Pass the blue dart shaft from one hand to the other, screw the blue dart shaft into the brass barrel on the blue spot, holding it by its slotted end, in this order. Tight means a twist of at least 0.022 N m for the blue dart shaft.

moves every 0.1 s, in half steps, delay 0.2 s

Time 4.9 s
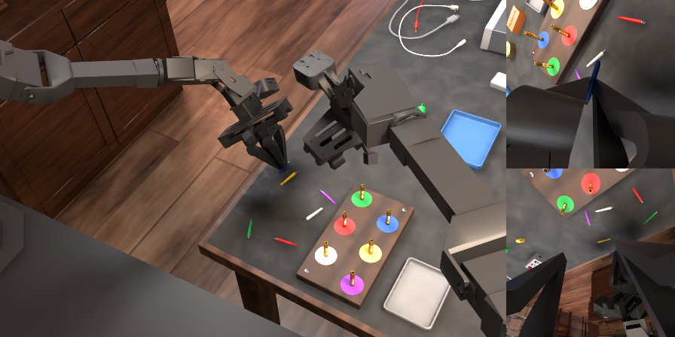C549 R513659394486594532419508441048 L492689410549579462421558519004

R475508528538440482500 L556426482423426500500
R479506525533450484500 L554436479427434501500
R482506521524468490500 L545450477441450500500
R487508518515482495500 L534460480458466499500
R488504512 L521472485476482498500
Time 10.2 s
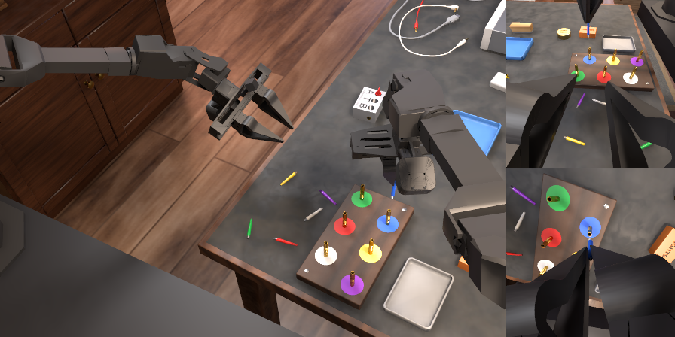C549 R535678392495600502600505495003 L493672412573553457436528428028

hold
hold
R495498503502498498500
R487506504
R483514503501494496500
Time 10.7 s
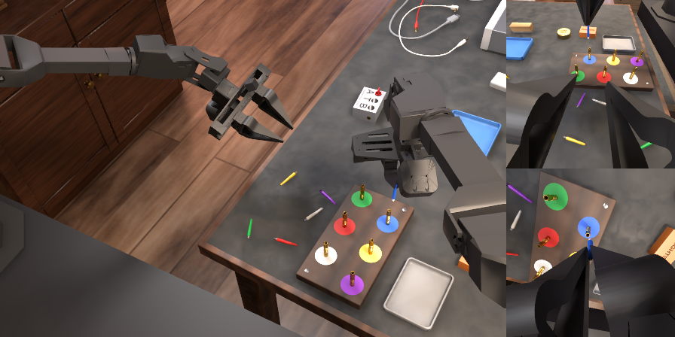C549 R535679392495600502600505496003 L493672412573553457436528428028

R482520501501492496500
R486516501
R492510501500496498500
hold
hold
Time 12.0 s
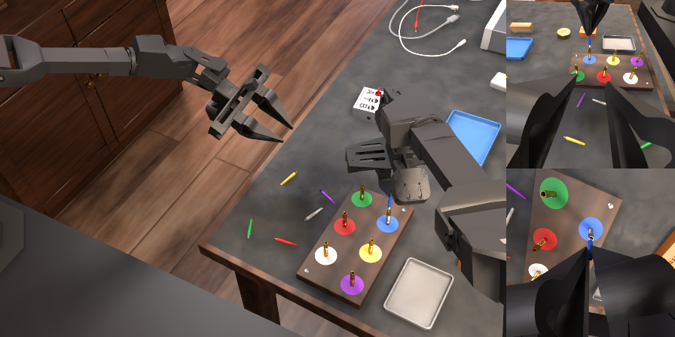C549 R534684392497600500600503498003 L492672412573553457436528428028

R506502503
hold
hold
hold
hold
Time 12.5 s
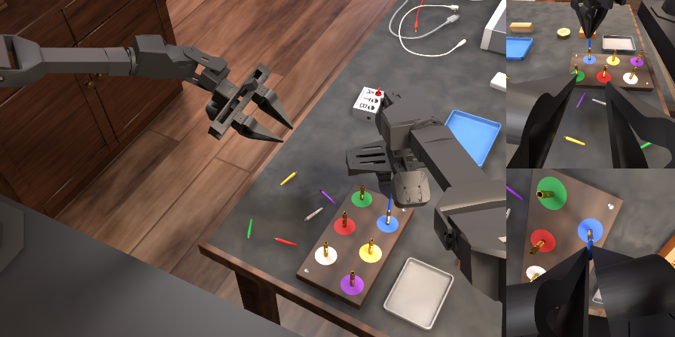C549 R534686392497600500600503498003 L492672412573553457436528428028

hold
R505496505502544500500
R505496505502590500500
R505496505500626500500
R506494503500638500500
R506494503500640500500
R506494503500640500500
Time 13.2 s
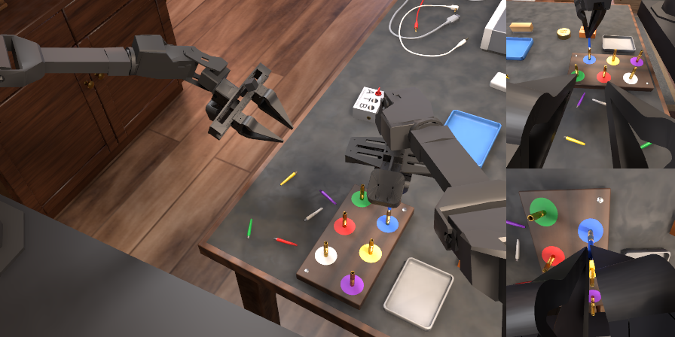C549 R534686392497600500588502452003 L492672412573553457436528428028

R506494503500640502500
R506492503500640502500
R506492503498640502500
R506492503498642502500
R506490503498642502500
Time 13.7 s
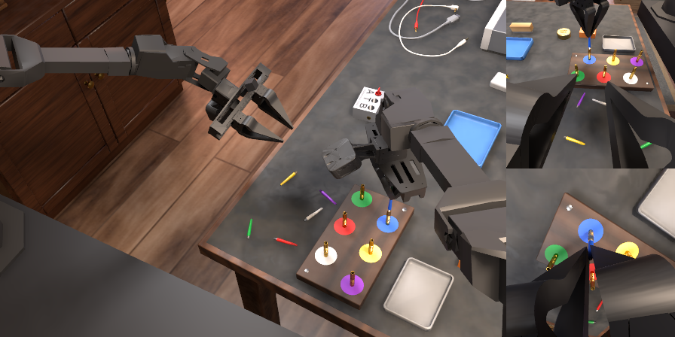C549 R534686392497600500496500400003 L492672412573553457436528428028

R506490503498642502500
R505490505498640502500
R505490505498640500500
R505490505498642500500
R505490505498642500500
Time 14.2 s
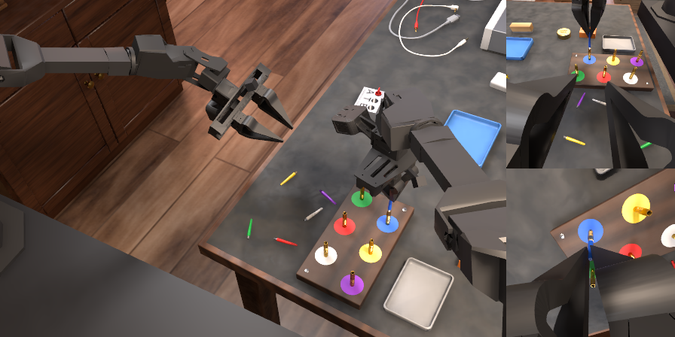C549 R534686392497600500419498441003 L492672412573553457436528428028

R505490505500642500500
R505488505500640500500
R505488505500640500500
R505488505500640500500
R505488505500640500500
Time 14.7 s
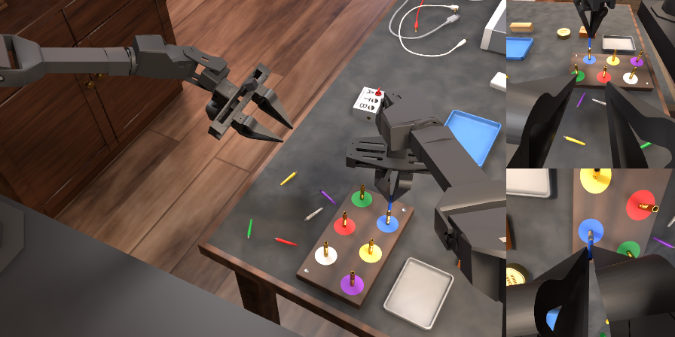C549 R534686392497600500408498538003 L492672412573553457436528428028

R505488505500640500500
R505486505500640500500
R505486505500640500500
R505486505500640500500
R505486505500640500500
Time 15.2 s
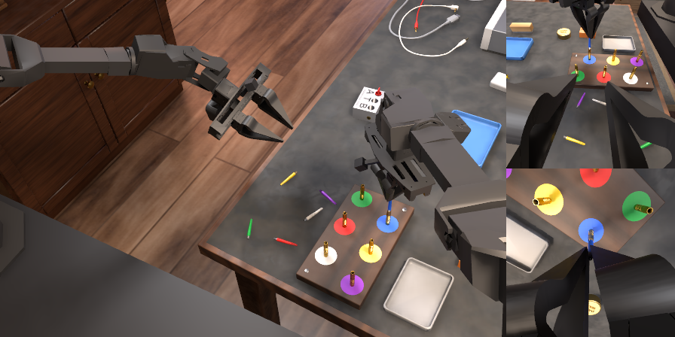C549 R534686392497600500483500599003 L492672412573553457436528428028

R505484505500640500500
R505484505500640502500
R505484505500640500500
R505484505500634500500
R505484505500596500500
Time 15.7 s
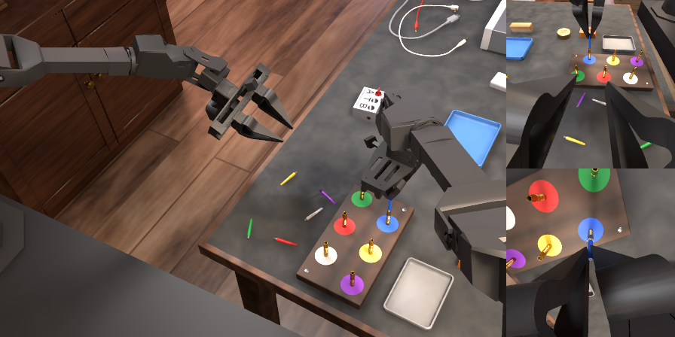C549 R534686392497600500574502567003 L492672412573553457436528428028

R505484505502552500500
hold
hold
hold
R505484507504504501514
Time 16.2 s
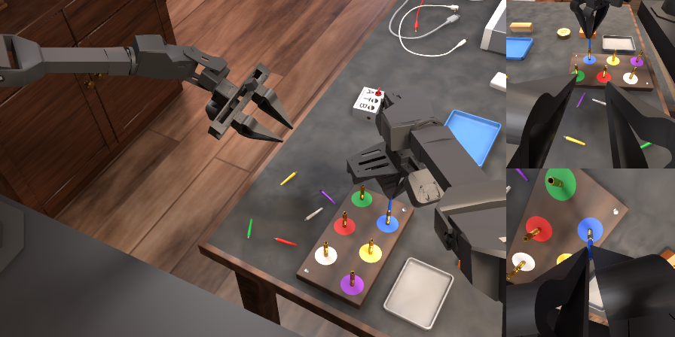C549 R534686392497600499598503522003 L492672412573553457436528428028

hold
hold
hold
R505484507504478501500
R505484507506436501500
R505484507508394499500
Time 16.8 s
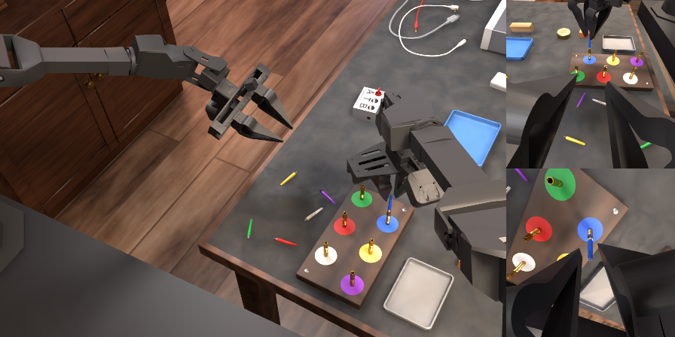C549 R534686392497600499598503521017 L492672412573553457436528428028

R505484507508372499500
R505484507508364499500
R503482505508362499500
R503484507508362499500
R503484507508362499500
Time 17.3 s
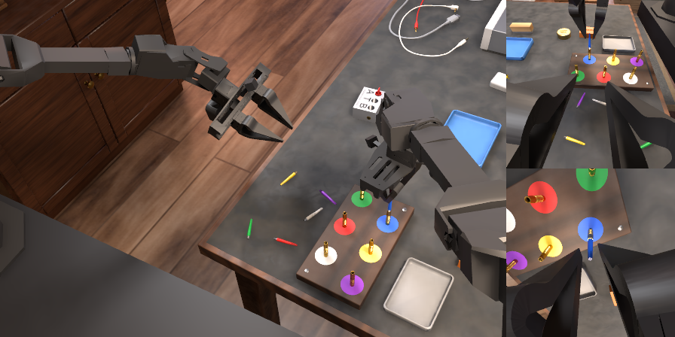C549 R534686392497600499562502578017 L492672412573553457436528428028

R503484507508362499500
R505484505508362501500
R505484505508362501500
R505482505508362499500
R505482505508362499500
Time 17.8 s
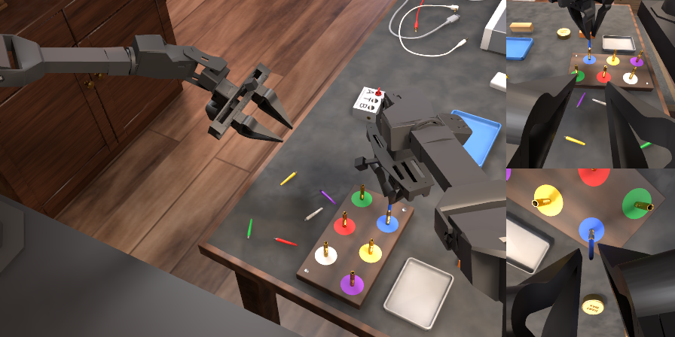C549 R534686392498600499467500595017 L492672412573553457436528428028

R503482505508362499500
R503484505508362499500
R503484507508362499500
R501484506508362499500
R501484506508362499500
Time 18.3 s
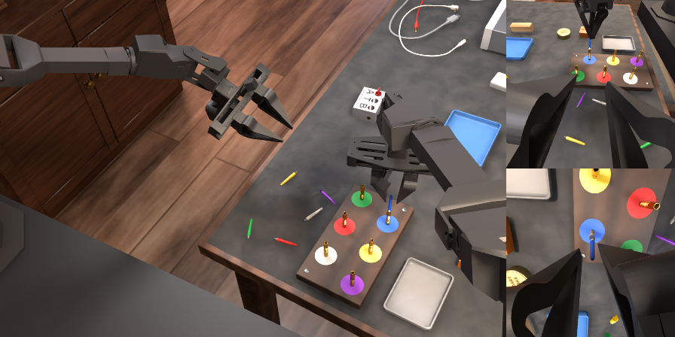C549 R534686392497600499403498523017 L492672412573553457436528428028

R501484504508362499500
R501484504508362499500
R501484504508362499500
R501484504508360499500
R501482504508360499500
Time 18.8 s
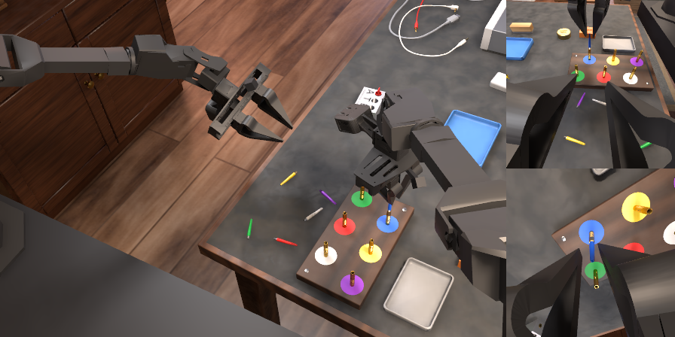C549 R534686392497600500436498424017 L492672412573553457436528428028

R501482504508360499500
R501482504508362499500
R501482504508362499500
R501484504508362499500
R501484504508362499500
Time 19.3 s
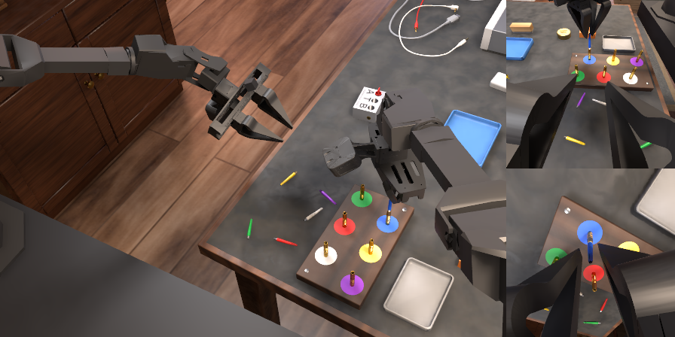C549 R534686392497600499530500405017 L492672412573553457436528428028

R501484504508360499500
R501482504508360499500
R501482504506384501500
R501482504506428501500
hold
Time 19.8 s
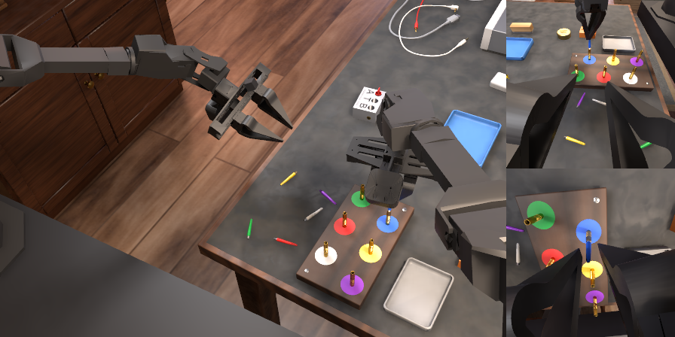C549 R534686392498600500594502465017 L492672412573553457436528428028

hold
hold
hold
R501482506504500501483
hold
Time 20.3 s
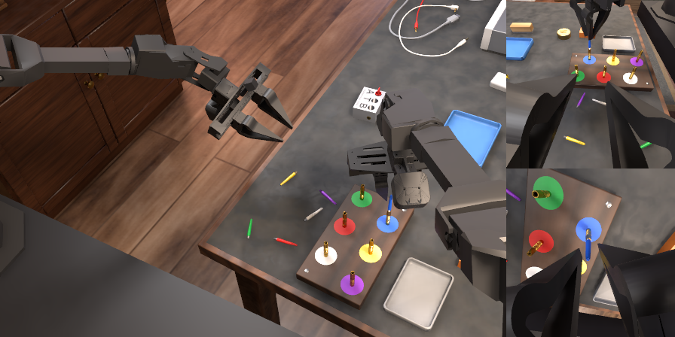C549 R534686391497600499600503496017 L492672412573553457436528428028

hold
hold
R505482507504524501500
R505482507504566501500
R505482507502608500500
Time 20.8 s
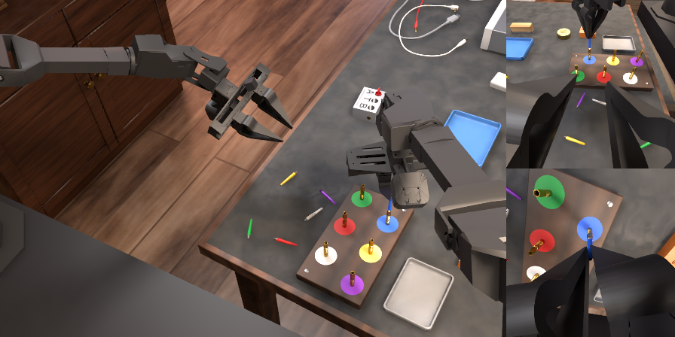C549 R534686391497600499600503496003 L492672412573553457436528428028

R505482507500630500500
R507482507500638500500
R507482507500638498500
R507482507500640498500
R507482507500640498500
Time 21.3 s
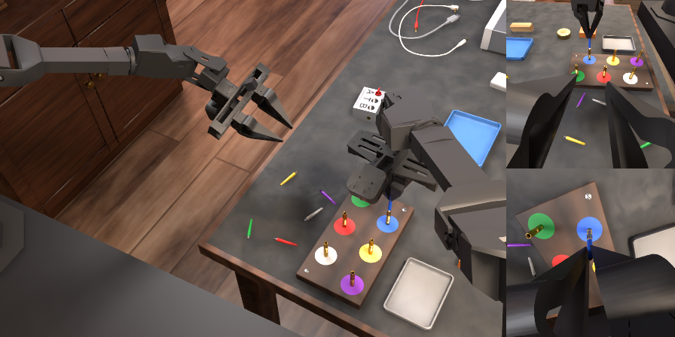C549 R534686391497600499560501420003 L492672412573553457436528428028

R509482506500640498500
R509482506500640500500
R509482506500640500500
R509482506500640500500
R509482506498640500500
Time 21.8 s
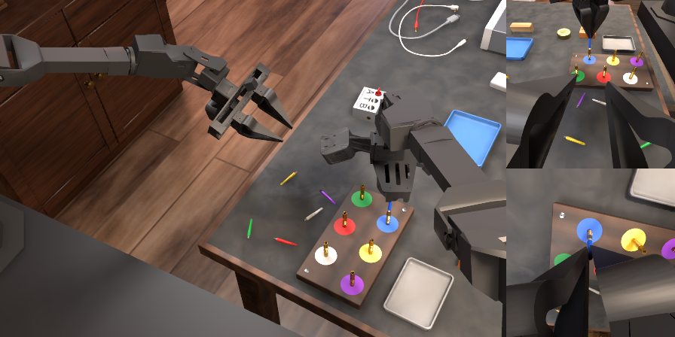C549 R534686392497600500475499403003 L492672412573553457436528428028

R508482503498640500500
R508482503498640500500
R508482503500642500500
R508484503500640500500
R508484503500640500500
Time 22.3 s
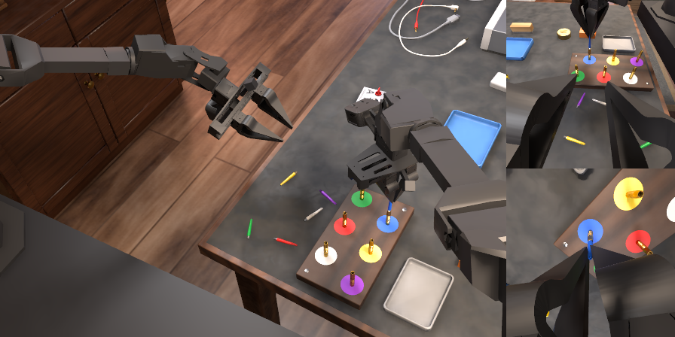C549 R534686392497600500405497470003 L492672412573553457436528428028

R506482503500640502500
R506482503500640502500
R506482503500640502500
R506482503500640502500
R506484503500642500500
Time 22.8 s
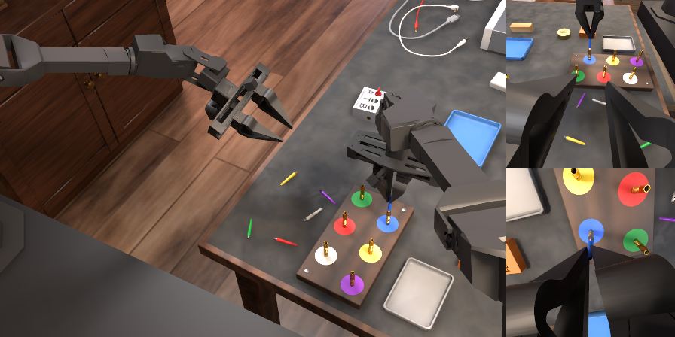C549 R534687392497600500423498564003 L492672412573553457436528428028

R506484503500640500500
R506484503500640500500
R506484503500640500500
R505484505500640502500
R505484505500640502500
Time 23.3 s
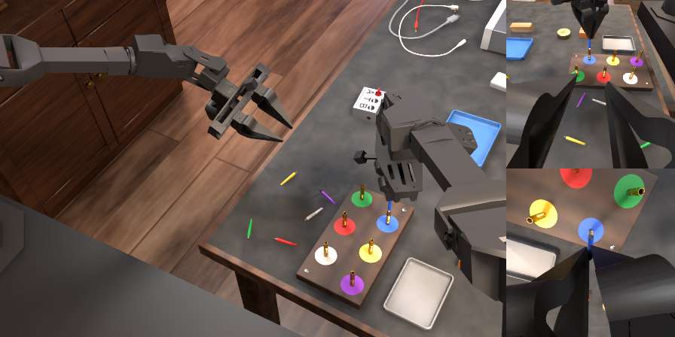C549 R534687392497600500514501599003 L492672412573553457436528428028

R505484505500640502500
R505484505500640500500
R505484507500616500500
R505484507502574500500
R505484507504534501514
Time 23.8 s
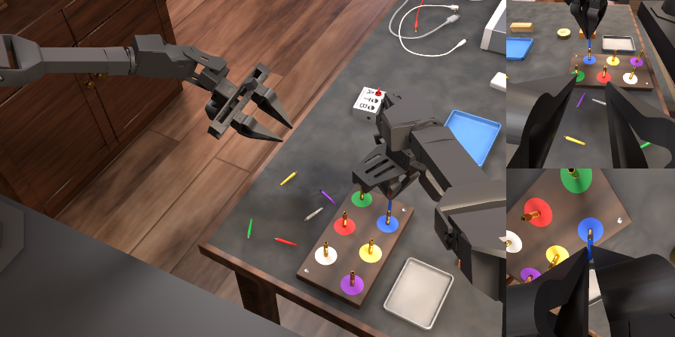C549 R534687392497600499591503542003 L492672412573553457436528428028

hold
hold
hold
R505484507504478499500
R505484507506436499500
R505484507506394499500
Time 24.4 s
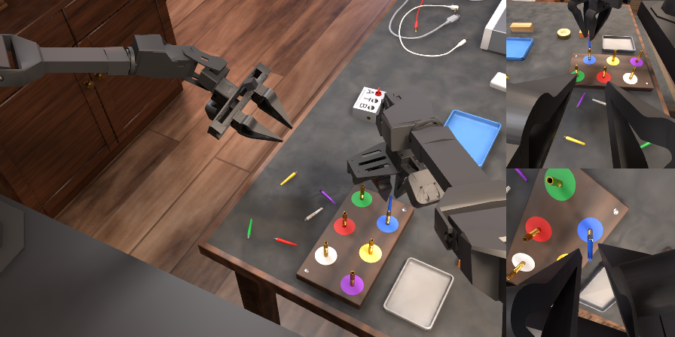C549 R534687392497600499598503522017 L492672412573553457436528428028

R503484507508372499500
R503484507508364499500
R503486507508362501500
R503486505508360501500
R503486505508360501500
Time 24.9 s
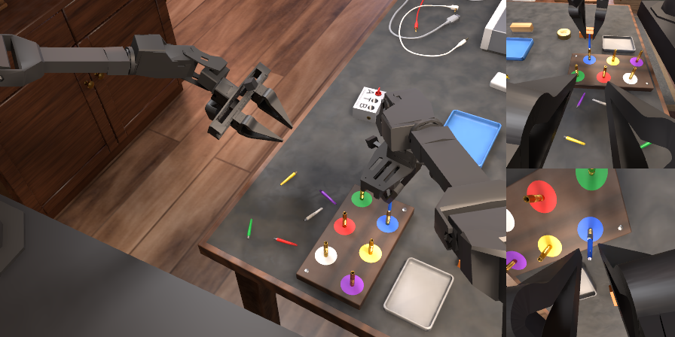C549 R534687392498600499554502584017 L492672412573553457436528428028

R503486505508362499500
R505486505508362499500
R505486505508362499500
R503484505508362499500
R503484505508362499500
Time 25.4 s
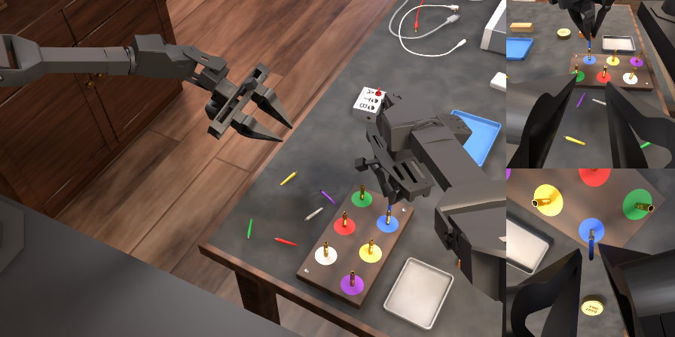C549 R534687392497600500457499590017 L492672412573553457436528428028

R503484505508362499500
R503484505508360499500
R503484505508360499500
R503484505508362499500
R503484505508362499500
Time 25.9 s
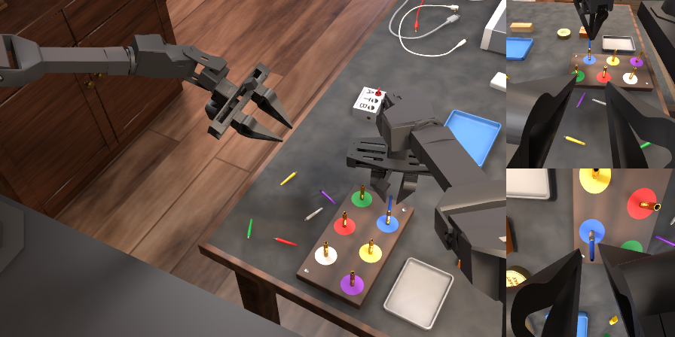C549 R534687392497600500402497522017 L492672412573553457436528428028

R503484505508362499500
R503484505508362499500
R503486505508362499500
R503486505508362499500
R503486505508360499500
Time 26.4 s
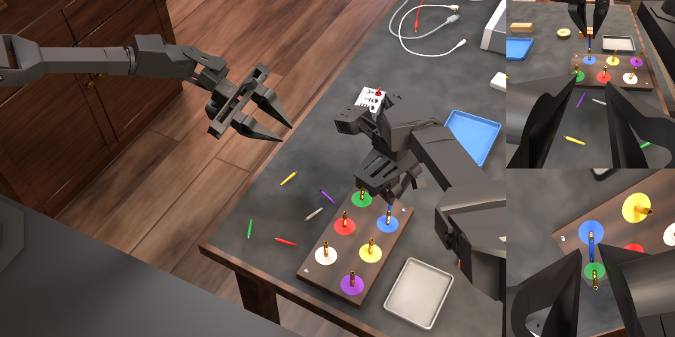C549 R534687392497600500429498429017 L492672412573553457436528428028

R503484507506360499500
R503484507506360499500
R503484507508360499500
R503484509508360501500
R501484508508362501500
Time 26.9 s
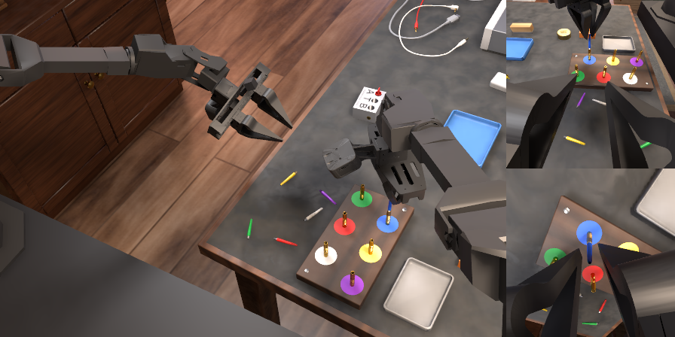C549 R534687391498600499522500402017 L492671412573553457436528428028

R501484508508362501500
R501484508508362501500
R501484508508386501500
R501484508506428501500
hold
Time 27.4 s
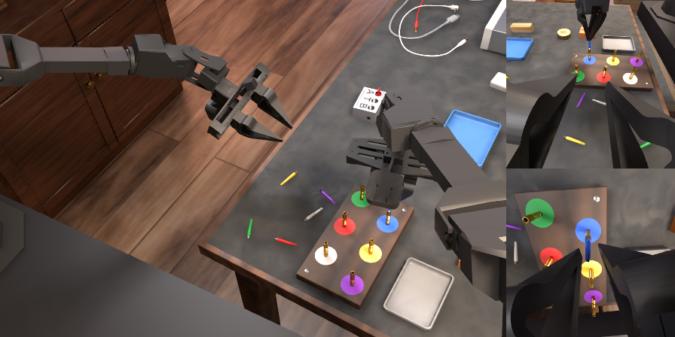C549 R534687391497600499597502476017 L492671412573553457436528428028

hold
hold
hold
R500484510506500501483
hold
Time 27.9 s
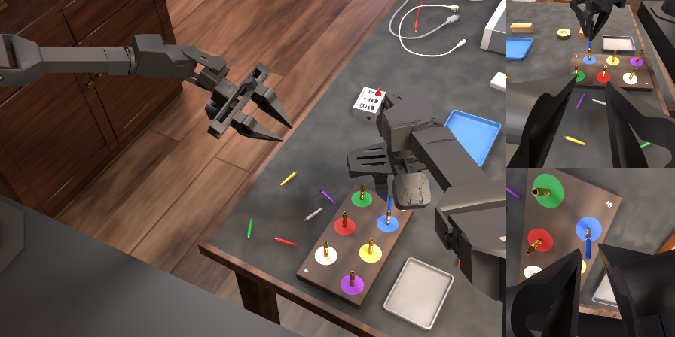C549 R534687391497600499600503498017 L492671412573553457436528428028

hold
hold
R505484509504524501500
R505484509504566501500
R505484509502608500500
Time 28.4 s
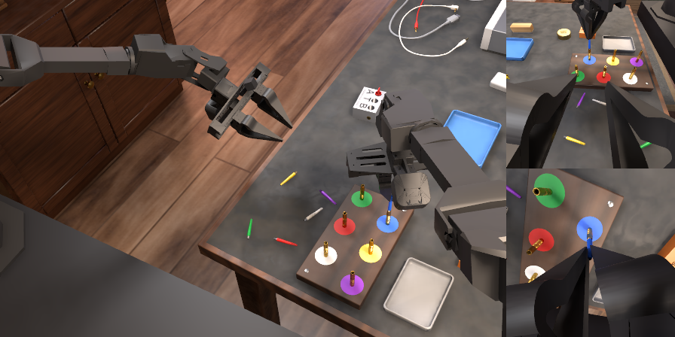C549 R534687391497600499600503497003 L492671412573553457436528428028

R505484509502630500500
R506484509500638498500
R506484509500640498500
R509484508500640498500
R509486508500640498500
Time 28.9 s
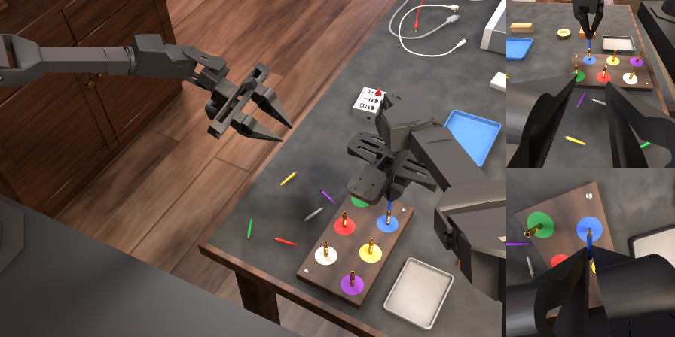C549 R534687391497600499569502428003 L492671412573553457436528428028

R509486508500640498500
R511486506500642500500
R511486506500642500500
R509486506498640500500
R509486504498640500500
